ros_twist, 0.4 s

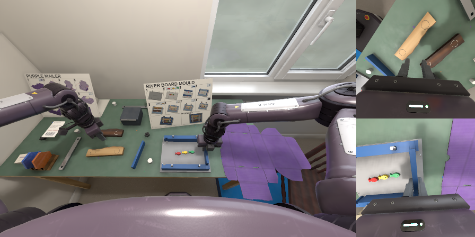R 396 -149 74, 1 0 -100, -1 -100 0, 11. L 442 407 134, 0 0 -100, 77 64 0, 32. Base. Head 0 52. Camera 131 1 691, 61 0 -79, 0 -100 0

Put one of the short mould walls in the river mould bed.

right_twist: {linear: {x: 0.000, y: 0.000, z: -0.073}, angular: {x: 0.00, y: 0.00, z: 0.00}}
right_gripper: {position: 0.000}
left_twist: {linear: {x: 0.000, y: 0.000, z: 0.000}, angular: {x: 0.00, y: 0.00, z: 0.00}}
left_gripper: {position: 0.032}
cmd_vel: {linear: {x: 0.000, y: 0.000}, angular: {z: 0.000}}
head: {pan: 0.00, tilt: 0.00}
